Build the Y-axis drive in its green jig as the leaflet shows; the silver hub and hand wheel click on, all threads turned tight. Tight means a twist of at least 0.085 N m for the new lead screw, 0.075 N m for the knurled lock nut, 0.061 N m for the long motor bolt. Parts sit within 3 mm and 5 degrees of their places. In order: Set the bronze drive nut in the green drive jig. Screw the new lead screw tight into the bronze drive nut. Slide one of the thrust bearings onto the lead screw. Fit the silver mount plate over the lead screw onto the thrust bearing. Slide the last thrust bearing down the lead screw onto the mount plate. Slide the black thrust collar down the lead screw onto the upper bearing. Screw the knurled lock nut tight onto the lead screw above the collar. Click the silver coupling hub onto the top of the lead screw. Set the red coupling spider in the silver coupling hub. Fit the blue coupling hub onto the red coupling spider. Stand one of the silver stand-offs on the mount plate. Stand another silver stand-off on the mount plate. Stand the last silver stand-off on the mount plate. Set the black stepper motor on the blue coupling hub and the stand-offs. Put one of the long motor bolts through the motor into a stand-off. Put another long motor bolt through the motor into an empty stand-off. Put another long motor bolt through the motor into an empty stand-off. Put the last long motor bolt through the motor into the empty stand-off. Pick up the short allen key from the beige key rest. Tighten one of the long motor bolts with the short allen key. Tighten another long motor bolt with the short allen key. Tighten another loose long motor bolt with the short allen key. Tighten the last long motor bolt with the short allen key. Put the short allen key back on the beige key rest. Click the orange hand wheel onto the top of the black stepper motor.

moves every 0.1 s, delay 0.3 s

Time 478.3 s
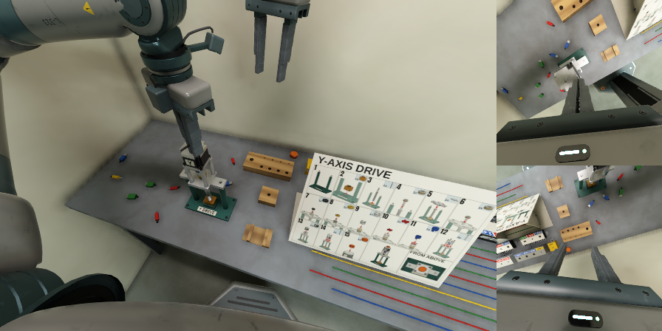C550 R514551373500600500428500569060e571479308 L470573325500600500575500434003e387517331 E509550

hold
hold
hold
L501500499500496500500
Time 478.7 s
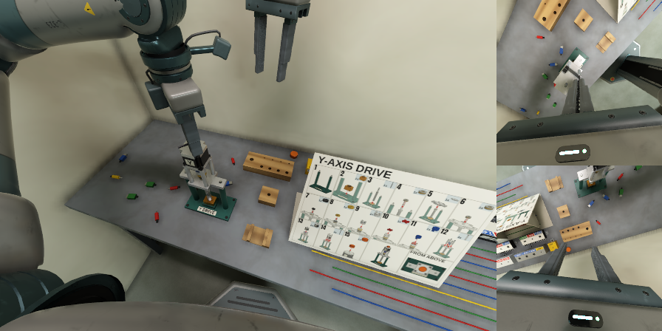C550 R514551373500600500428500569060e571479308 L471573325500600500549500413003e388519332 E509550

L501500499500492500500
L501499498500492500500
L501498498
L501495498
L501492499500495500500
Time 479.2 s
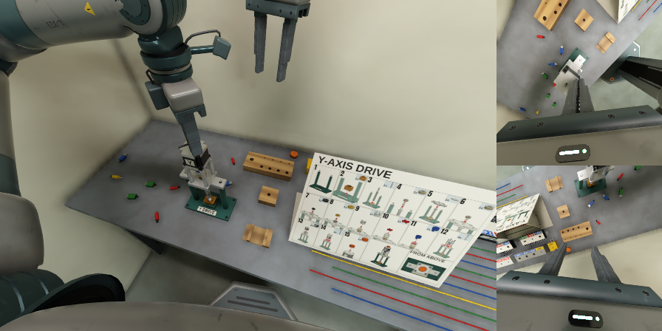C550 R514551373500600500428500569060e571479308 L471573325500600500551500414003e388519332 E509550

L501492499500476501500e499490497
L501495499500453501500e498485494
L500498499500437500500e498482491
L500499499501431500500
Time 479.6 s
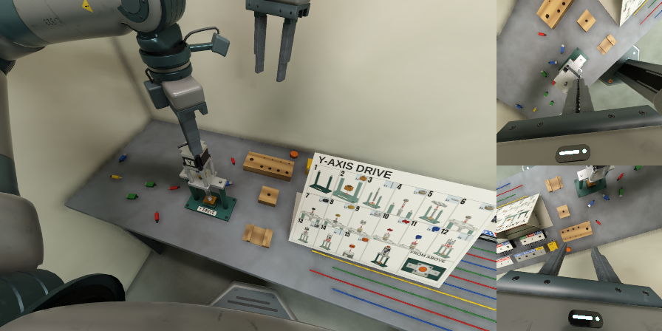C550 R514551373500600499428500569060e571479308 L471572325500600500556500417003e388518332 E509550

L500499499501429500500e496483491
L500499499500429500500
L500499499500428500500e497482490
L500499498500428500500
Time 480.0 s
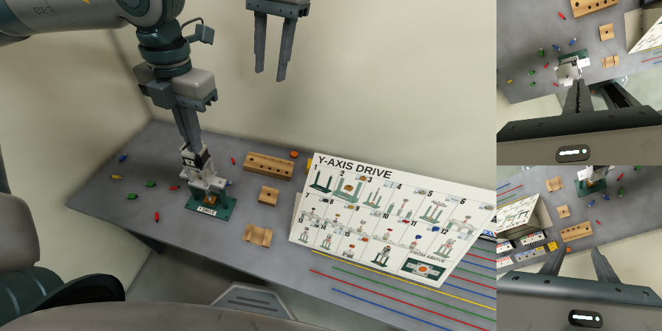C550 R514551373499600500428500569060e571479308 L470571325500600500594500467003e387512329 E509550

L500499498501428500500e498480489
L500499498501429500500
L500498498501429500500e500481489
L501499498500429500500
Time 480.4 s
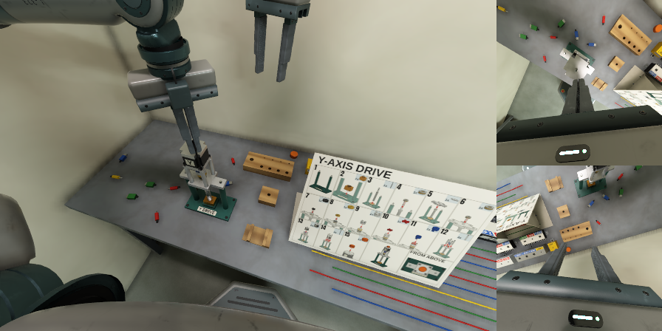C550 R514551373500600499428500569060e571479308 L470571325500600500587500550003e386506326 E509550

L501499498500428500500e502480488
L501499498500431500500
L501500498501444500500
L501501498501461500500
